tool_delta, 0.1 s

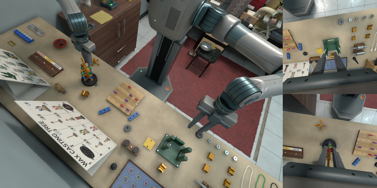R -236 684 557, -2 100 -3, 81 0 -58, 21. L 311 576 146, -15 97 -21, 81 0 -58, 35. Base. Camera 1696, 11 88 46, 99 -12 0

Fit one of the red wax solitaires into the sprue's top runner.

R500500501500500500514 L500500500 B500500500
